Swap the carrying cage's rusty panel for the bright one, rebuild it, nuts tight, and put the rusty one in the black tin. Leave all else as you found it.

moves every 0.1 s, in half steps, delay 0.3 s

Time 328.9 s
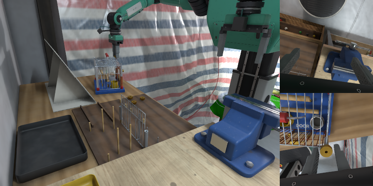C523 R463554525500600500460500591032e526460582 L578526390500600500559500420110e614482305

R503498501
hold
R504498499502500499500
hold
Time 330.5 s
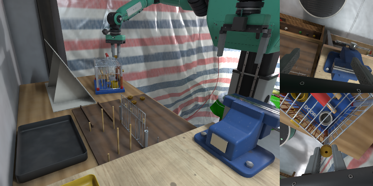C523 R463553525500600501403499524023e526460582 L578526390500600500559500420110e614482305

R504498499500384500500
R502498499500386500500
R502496499500384500500
R502496499500384500500
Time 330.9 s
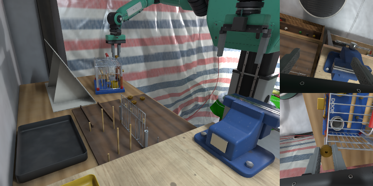C523 R463553525499600501419500441023e526460582 L578526390500600500559500420110e614482304

R503498501500384500500e498512501
R504498501502384499500
R504496499500392500500
R502498499500434500500
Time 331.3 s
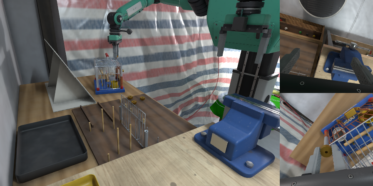C523 R463553525499600500493500400023e526460582 L578526390500600500559500420110e614482305

R502498499500478500500
hold
hold
R504496501
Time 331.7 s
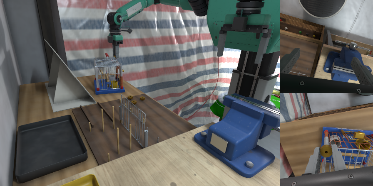C523 R463553525500600500552500415023e526461582 L578526390500600500559500420110e614482304

R504492501
R502490499
R502492499
hold
hold
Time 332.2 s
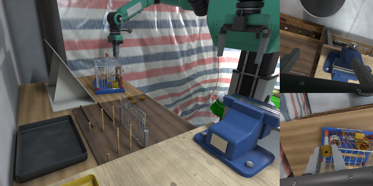C523 R463553525500600500553500415023e526460582 L578526390500600500559500420110e614482304

R504470499500506500500
R506446494501512502500
R514444480501514502500
R524458460500516500500
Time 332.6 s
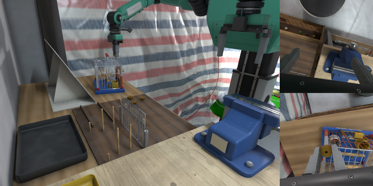C523 R463552525500600500552500415023e526460583 L578526390500600500559500420110e614482304

R534480435499522498500
R543502417499524498500
R547516409500522500500
R548524407500520500500
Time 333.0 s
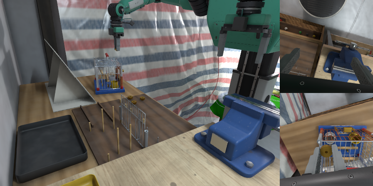C523 R466542518499600500541501409023e528458583 L578526390500600500559500420110e614482304

R547526409500518500500
R548526409500518500500
R550528406498520501500
R548528407498520501500
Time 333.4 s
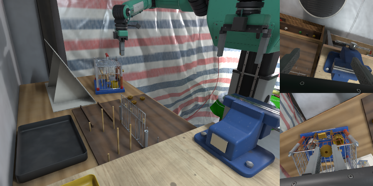C523 R476546498500600501526501403023e520468579 L578526390500600500559500420110e614482305

R548528407500520500500
R548528407500520500500
R548528409498520501500e456582422
R548530409498520501500e460576417
